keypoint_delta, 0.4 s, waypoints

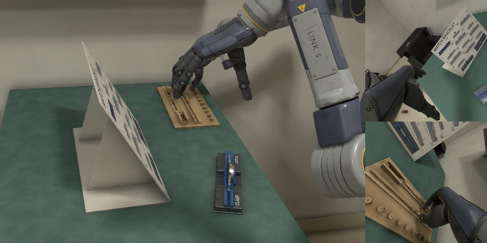R 36 612 1510, -7 93 37, -98 1 -21, 7, tips 15 31 125, 15 62 126, 6 43 74, -10 40 66, -21 39 59. L 65 334 812, 0 100 0, 99 0 -16, 96, tips 15 12 123, 21 -106 124, 4 -106 125, -13 -107 122, -28 -104 102. Base. Camera 676, 1 44 90, 100 -3 0

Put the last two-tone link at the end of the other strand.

R502530499502501500493500498t500500500i500500500m500500500r500500500l501500499 L500500500 B500500500
